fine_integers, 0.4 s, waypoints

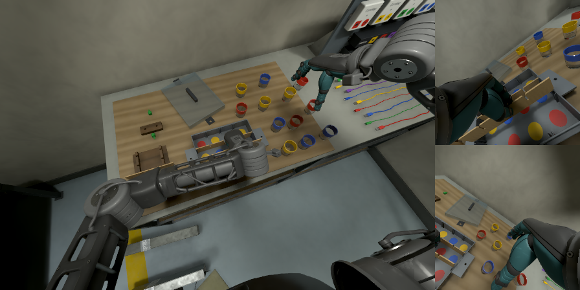R 445 -375 326, 0 1 -100, 100 0 0, 96, tips 15 -12 123, 21 106 124, 4 106 125, -13 107 122. L 427 -169 109, 4 0 -100, -100 1 -4, 0, tips 15 -40 124, 24 -53 125, 7 -53 125, -10 -43 55. Base. Camera 216 -20 698, 38 -14 -91, -33 -94 0
44479,-37496,32628,-22178,-22193,-119,9600,1493,-1202,12307,2112,10564,12424,394,10632,12533,-1256,10668,12163,42707,-16884,10893,-21884,22165,-486,0,1498,-3958,12388,2380,-5270,12461,677,-5277,12508,-1026,-4318,5522,0,0,0

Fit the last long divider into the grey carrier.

44484,-37496,32650,-22177,-22192,-116,9600,1492,-1200,12307,2112,10562,12425,393,10631,12533,-1256,10666,12164,42584,-16919,9799,-21923,22177,-675,0,1684,-5399,11794,2192,-4704,12244,579,-4504,12118,-1024,-4321,5515,1,0,0
